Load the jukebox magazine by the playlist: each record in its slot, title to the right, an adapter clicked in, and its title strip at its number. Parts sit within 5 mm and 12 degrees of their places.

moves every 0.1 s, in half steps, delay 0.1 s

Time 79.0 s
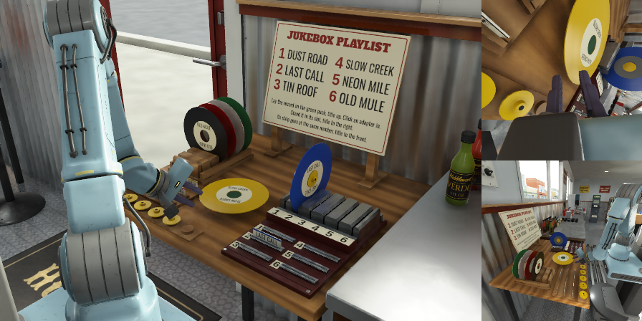C526 R465648498563570532562429532024e427537462

R468490480476500546500e584458454
R471494483478500545500e585472464
R473496482480500541500e579482474
R473500482480500541500
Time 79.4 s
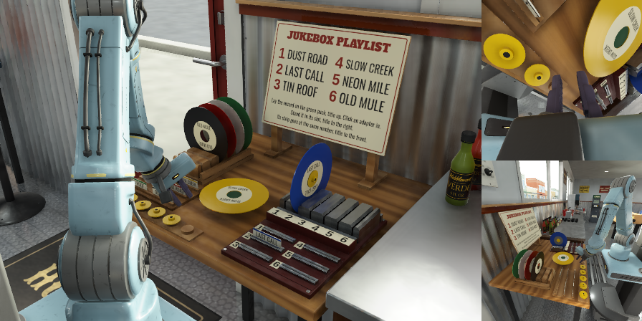C526 R458646494536591519581459542021e443526451

R473502482479500539500
R473502482481500538500
R474502484483502538500
R483500488487502527500
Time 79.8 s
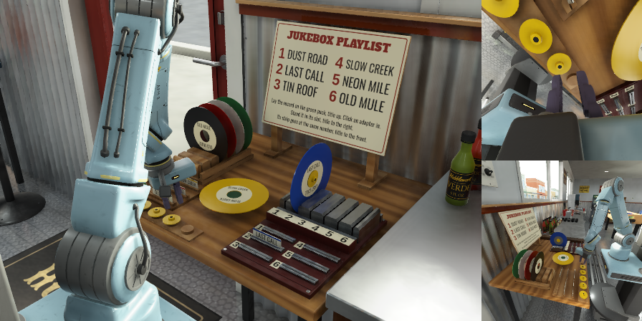C526 R452646490509599505588490546021e460526447

R493500495493500513500
hold
hold
R501506502
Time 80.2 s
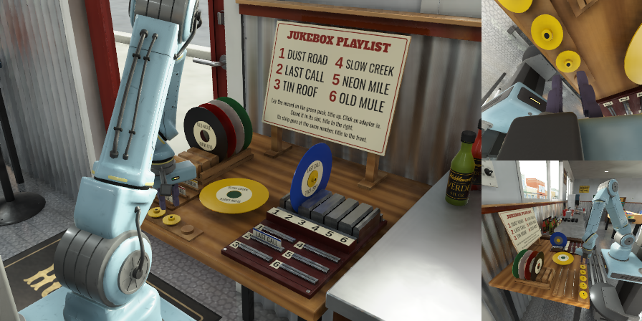C526 R450646489501600500589499546021e468527447

R499524503
R499542503498500501500
R501538502
R503526501
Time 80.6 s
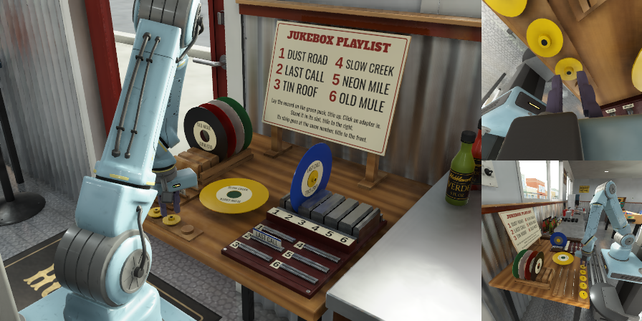C526 R450653489500600499589500546021e468531453

R503514501
R502508504
hold
hold
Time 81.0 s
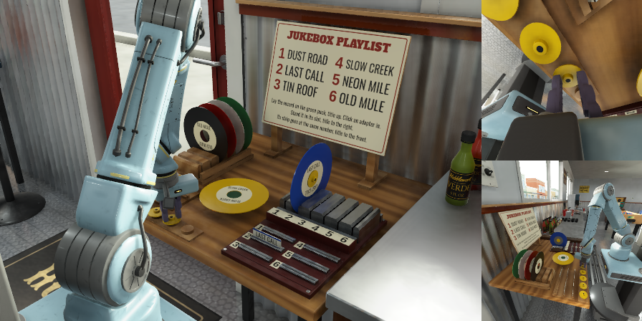C526 R450655490500600500589500546021e468532455

hold
R500502500500500500490
R500502500500500500490
R500502500500500500490
R499502498500500500485
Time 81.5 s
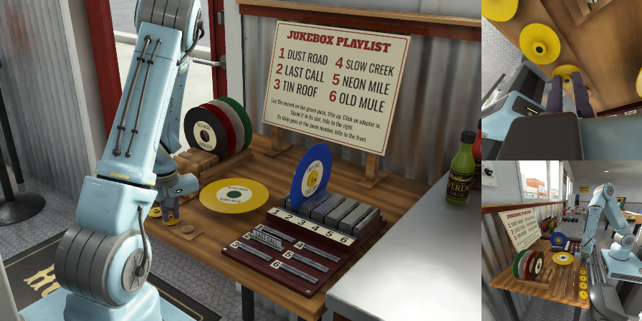C526 R450655490500600500589500546014e468532455

hold
hold
hold
hold
R500472500
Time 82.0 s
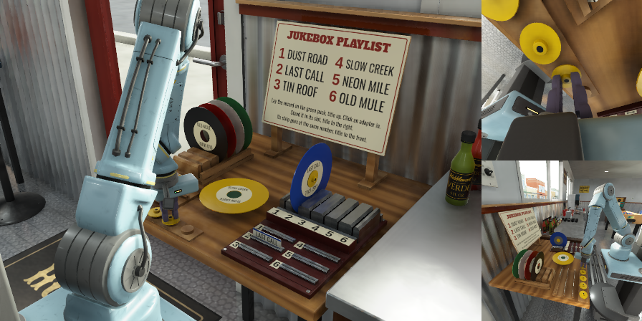C526 R450655490500600500589500546013e468532454

R506446504
R531442518
R560458535
R586478551
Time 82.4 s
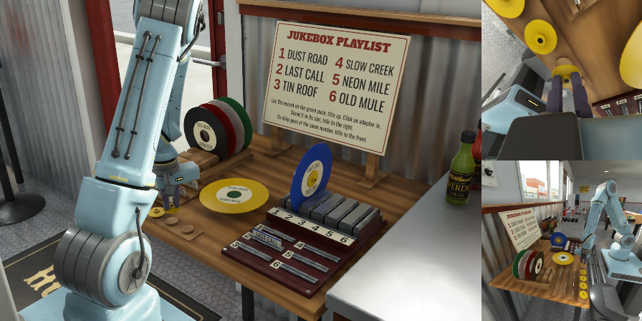C526 R453646491500600500589500546013e470528448

R600496557
R607504563
R604506560
R585512549
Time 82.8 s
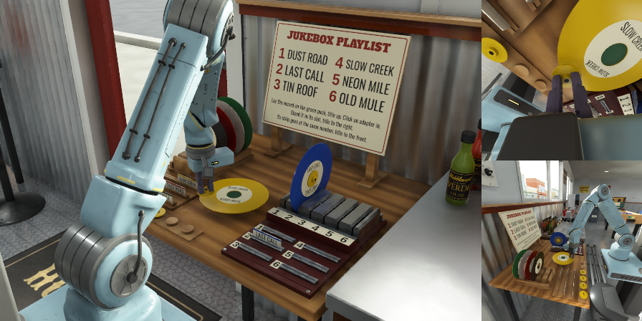C526 R477643505500600500589501546013e486536449

R559516533
R529512517
R510504506
hold
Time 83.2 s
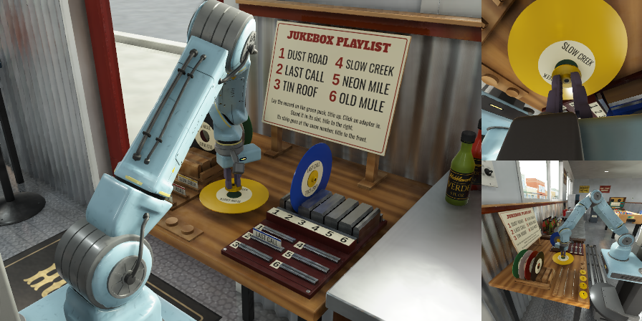C526 R488646512500600500589500546013e490540451

hold
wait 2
R498500501
hold
R497500499
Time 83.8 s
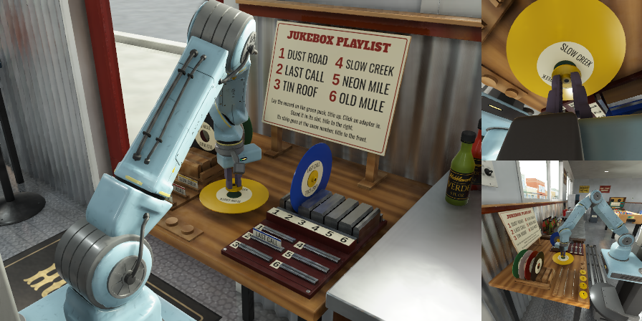C526 R488646512500600500589500546013e490540452

hold
hold
hold
R499512498
R501524497
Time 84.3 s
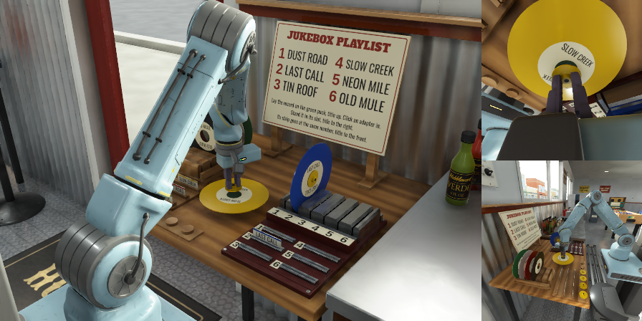C526 R487646512500600500589500546013e490540452

R501526497
R499520498
R499518498
R500520500
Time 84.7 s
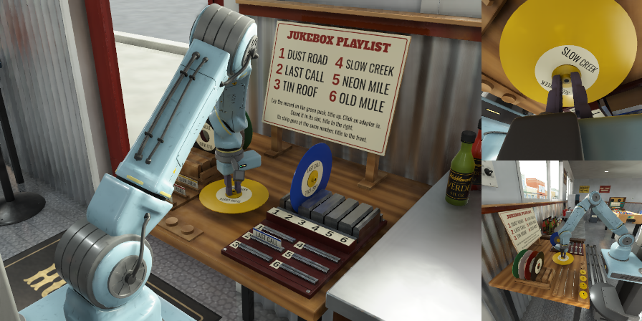C526 R487650511500600500589500546013e490542453

R500522500
R500520500
R500508500
R500496500498502501500
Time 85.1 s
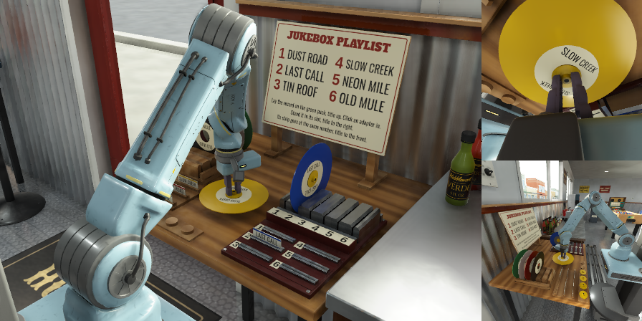C526 R487650511500600500589499546013e490542454

R500492500500516500500
R499490503500532500500
R499494503500548500500
R500496504500560500500
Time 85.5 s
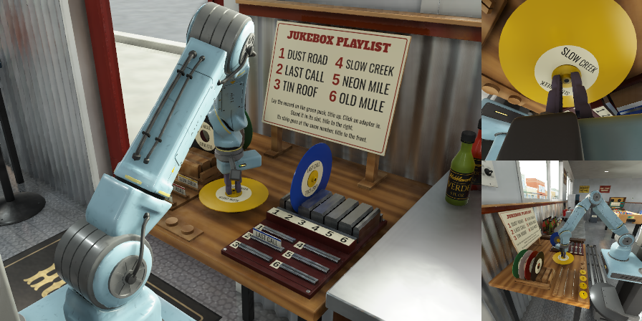C526 R487649511500600500594500535013e489541453

R500498504500566500500
R500498504500564500500
R501500502500552500500
R501500502500536500500
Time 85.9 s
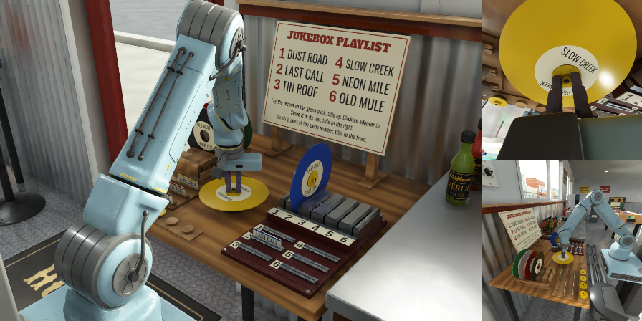C526 R487648512500600500599500487013e484540455

R501500502500520500500
hold
hold
R500506500
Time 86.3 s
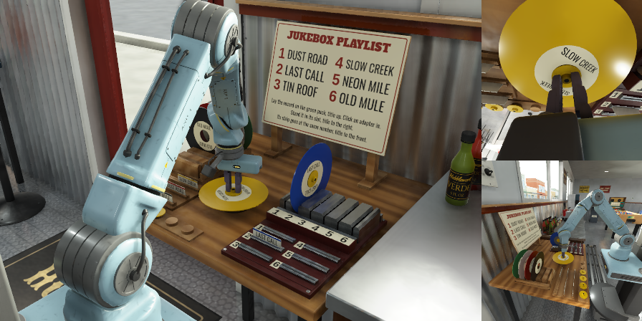C526 R487648513500600500595500469013e482540456

R500510500500500500511
R500508500
hold
hold
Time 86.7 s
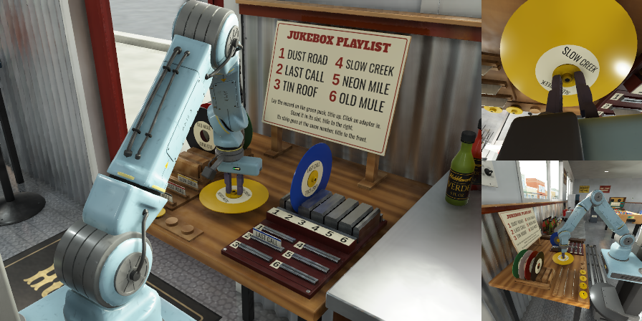C526 R487650513500600500595500469023e483540457

R499498498499498498500
R494486496500494491500
R486474494503488483500
R476480487503478470500e437470495
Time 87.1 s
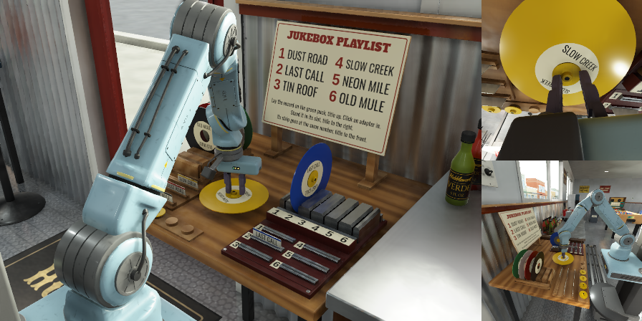C526 R487649512502600500596498471024e481539456

R471494483502470459500e424474504
R467500483504468453500e418480510
R469500482505468455500e410486511
R469500482503468456500e399492512
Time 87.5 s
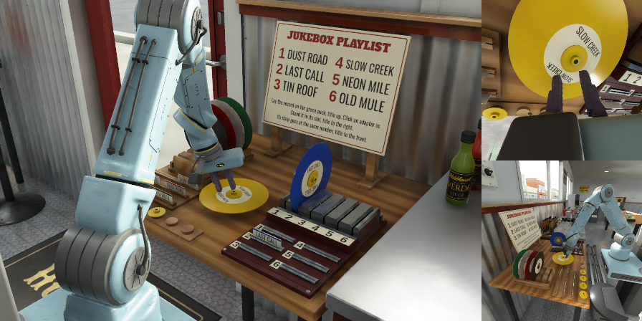C526 R481646509530595506595471490024e465533457

R467500483503468456500
R467500483505468455500
R466502481503466452500
R462504478504464449500
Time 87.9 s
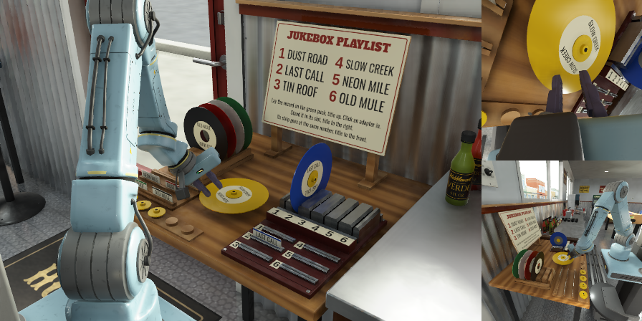C526 R475646505556581519581442511024e444533459

R464508482504466453500
R474518488504476467500
R486522494502486481500
R496514497501494493500
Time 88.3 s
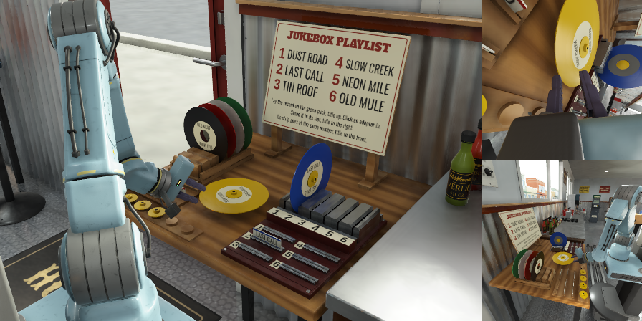C526 R467648501572559536553419525024e426539464

hold
hold
hold
R514512506
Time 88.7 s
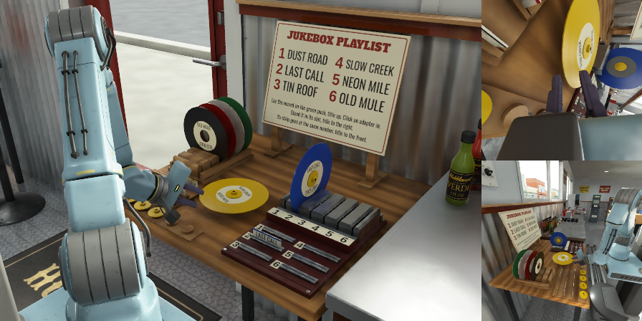C526 R467650501573556538550417526024e424542466

R529522513
R529522513499500498500
R519512506
R512502505503500496500
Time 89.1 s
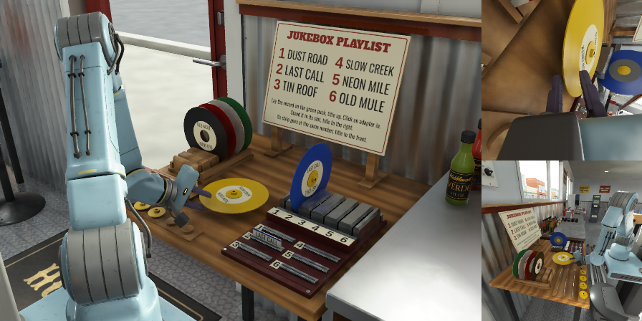C526 R472654503574556538549417526024e427545470

R509494504504500491500
R504484503509500482500
R501476502514500475500
R501474502515500472500
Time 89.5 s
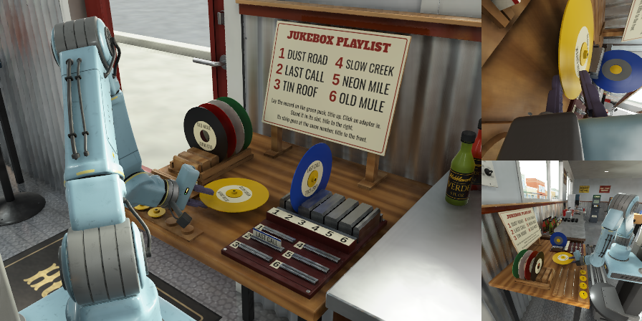C526 R473651504580544541539410520024e422549472

R501476502514500471500
R503480501513500473500
R501484502511500477500
R500490500506500486500
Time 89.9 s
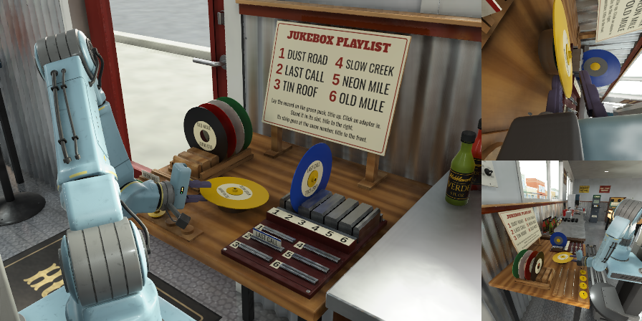C526 R474647504586525544522403512024e415554474

R500496500
hold
R500500500500500500476
hold
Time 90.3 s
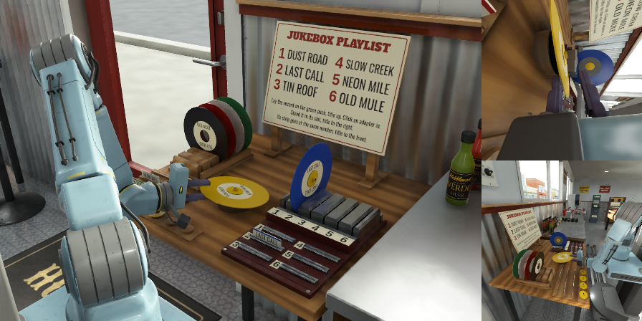C526 R474646504587521545518402510024e412556474

hold
hold
hold
hold
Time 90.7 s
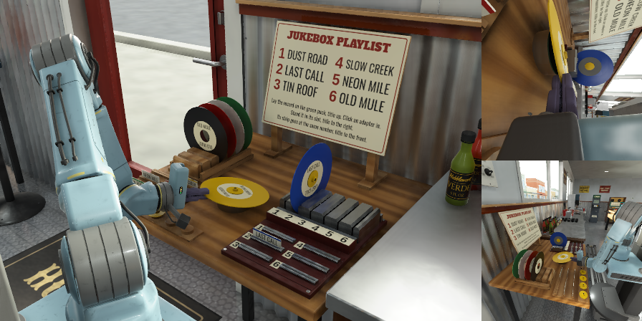C526 R474646504587521545518402510001e412556474

hold
hold
R497474499501504506500
R495446498502508513500
R493428495504518527500e524402423
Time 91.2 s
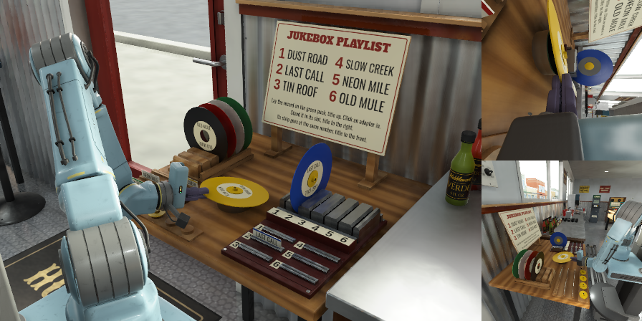C526 R473644504587522544520402509001e413554472

R489420492504528540500e529392401
R488414490506534548500
R494412487505536551500
R506412481506538553500
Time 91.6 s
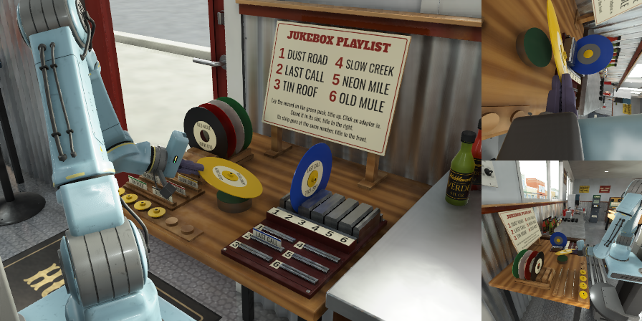C526 R471627502585544529546411500001e421531453

R518410473507540555500
R538414463507538555500
R552418456506536553500
R565424447504536549500
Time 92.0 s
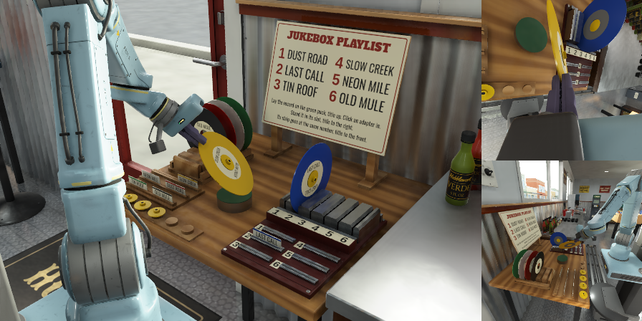C526 R475607497565575510575438478001e438516430

R574434443503534546500
R582442439503530543500
R584450436504528540500
R588458434504526536500
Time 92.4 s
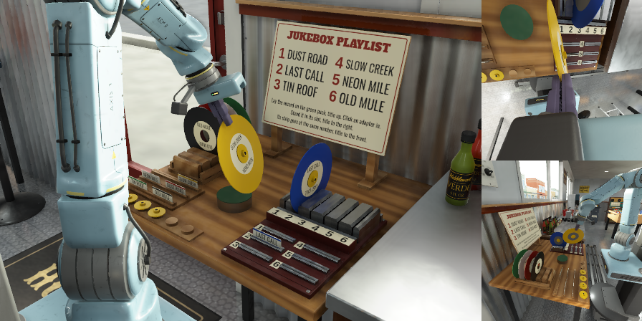C526 R490592485536593500584468456001e448512414

R588466434503524532500
R590476433503520528500
R592486434503516523500
R582494441501512520500
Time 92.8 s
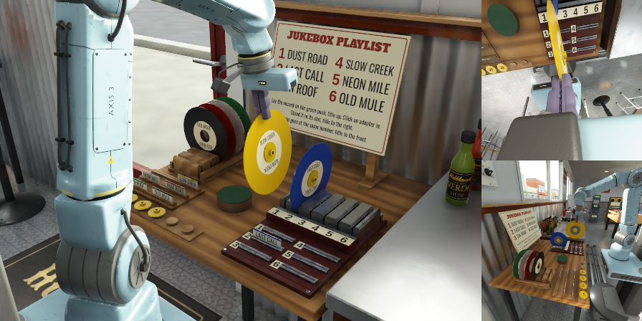C526 R510584470511599499580491441001e453512412

R565498455500510513500
R539498471501506506500
hold
hold
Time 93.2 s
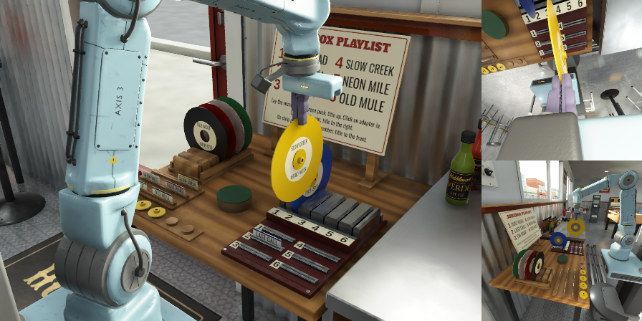C526 R524583460500600500576500435001e459513415

hold
R520512522
R537524544
R551534562
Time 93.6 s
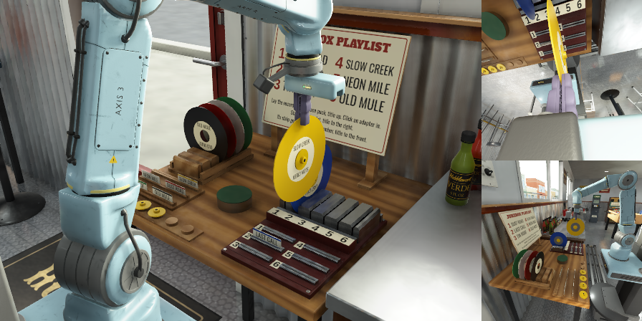C526 R526584462501600500576500435001e461514418

R557536565500500500500
R562538570
R562542572
R554544565
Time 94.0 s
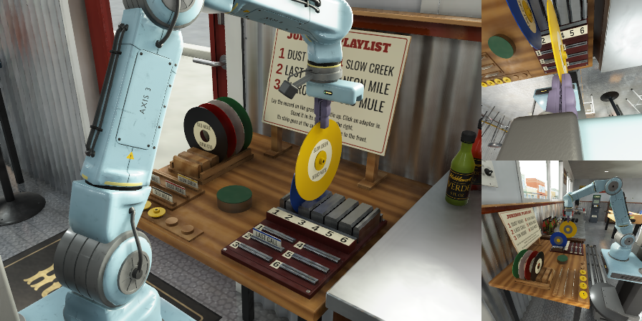C526 R538592476500600500576500435001e472522434

R547546555e543550559
R531554536
R514560520
R504558504
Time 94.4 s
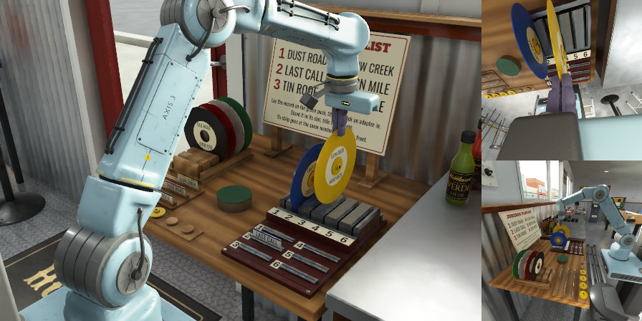C526 R548603488500600500576500435001e481532446

R502554499
R501542497
R499528498
R500514500
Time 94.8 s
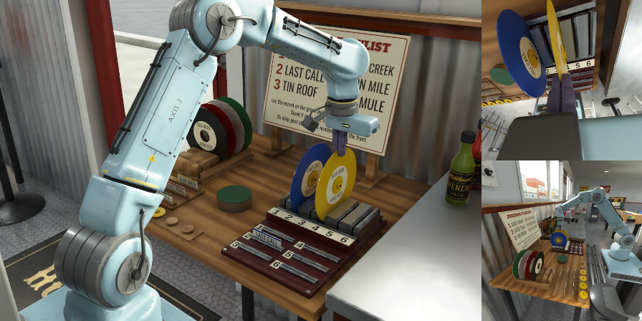C526 R549614489500600500576500435001e484535449

hold
hold
R500504500500500500510
R500504500500500500507
hold
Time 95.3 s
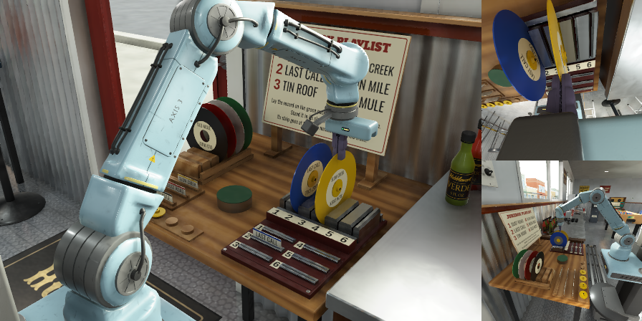C526 R549616489500600500576500435007e484536449

hold
R498482501
R498448501
R479442506500506500500
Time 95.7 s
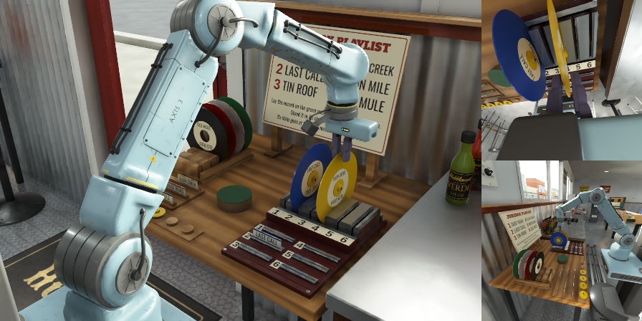C526 R549615489500600500576500435013e484535449

R448470512500516500500
R413498519500528500500
R388506522500536500500
R377508526500542500500
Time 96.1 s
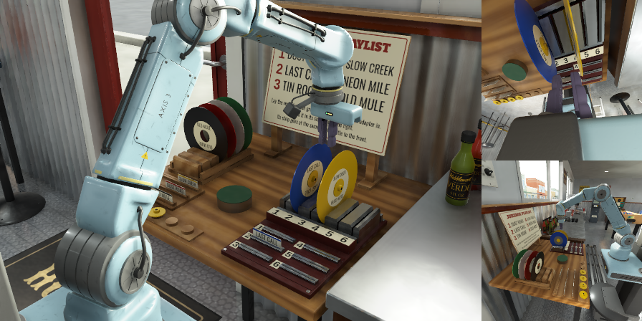C526 R538608491500600500567500426013e475530447

R376510528500544500500
R376516530500544500500e422484501
R376524533500546500500
R381532539500550500503
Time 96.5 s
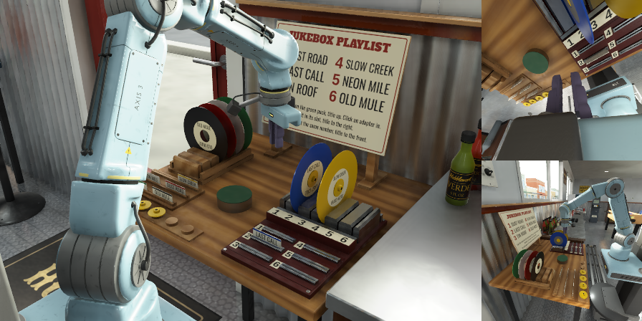C526 R511610497500600500540500408013e458524446

R385540542500552500500
R389550546500552500500
R393556549500552500500
R398560551500554500500
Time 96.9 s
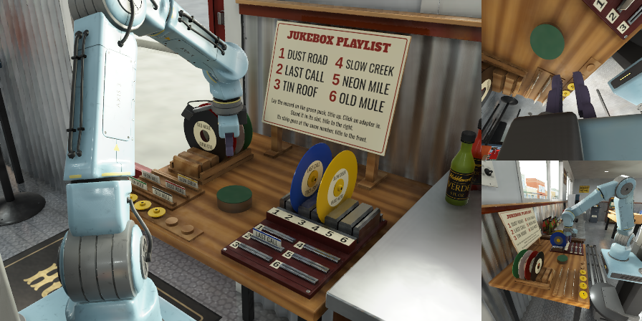C526 R485619506500600500502500400016e443526450

R402564551502554499500
R403566553503554501500e424552549
R403568553503554501500
R414562547500548500500
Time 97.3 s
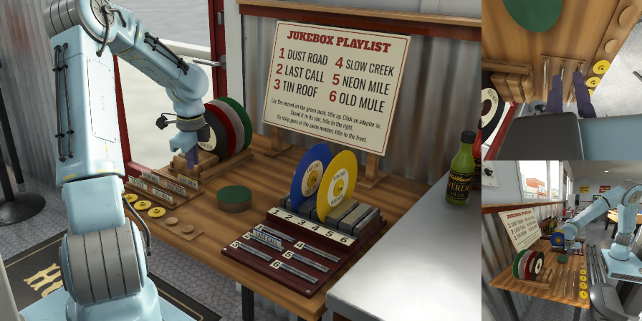C526 R462633517500600500461500408016e427536461

R430550539500540500500
R453532526503526501500
R479514512503512501500
hold
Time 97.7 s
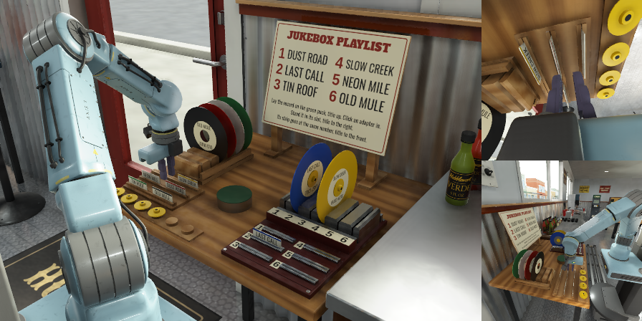C526 R446644526500600500435500424016e414547468

hold
hold
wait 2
R502500499
hold
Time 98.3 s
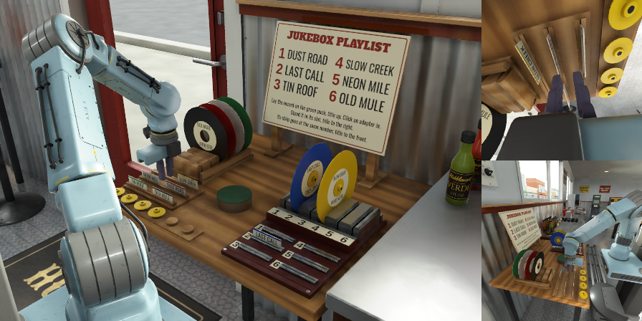C526 R446644526500600500435500424016e414547468

hold
hold
R527502518
R551504535
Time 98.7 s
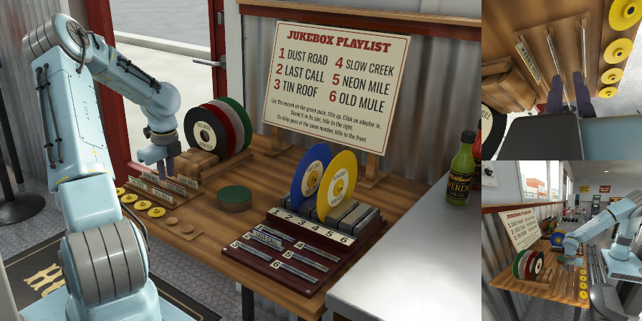C526 R447644526500600501435500424016e414547468

R560508544
R548512539
R529522523
R510530506
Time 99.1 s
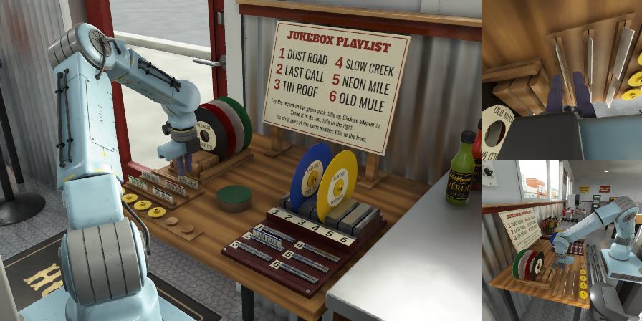C526 R459647535500600500435500424016e422552475

R496528497500500500500
R495526494
R495518494
R496510496
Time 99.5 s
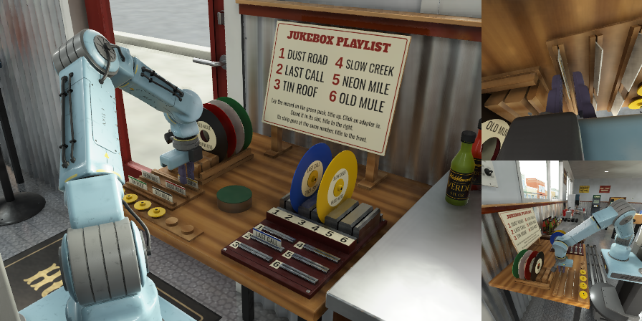C526 R458653534500600500435500424016e423556477

hold
hold
R500500500499500498484
hold
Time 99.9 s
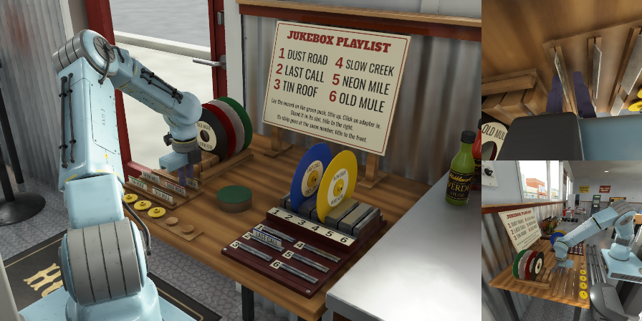C526 R458653534500600500435500424016e422556478

R500500500500500500500
hold
hold
hold
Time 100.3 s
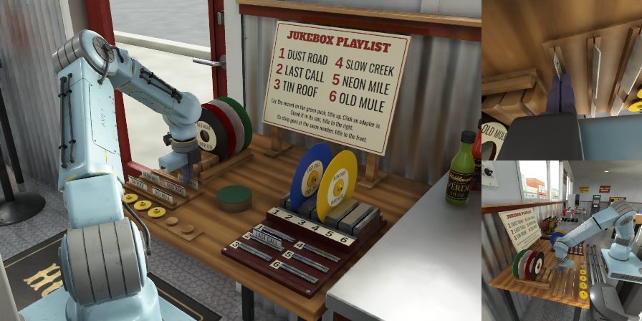C526 R458653534500600500435500424000e422556478

hold
hold
R501468502
R504440496
R524442463
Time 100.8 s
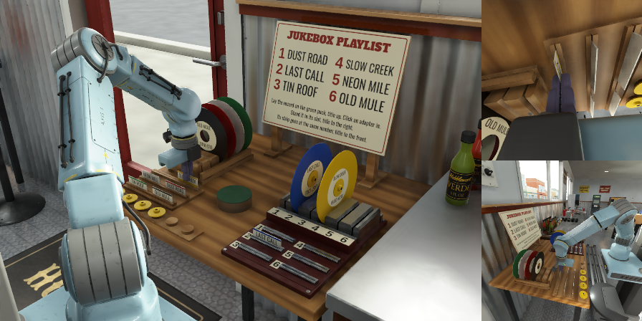C526 R458649534500600500435500424000e422555477

R547462428
R564482404
R571498396
R574506394498500501500e544462471
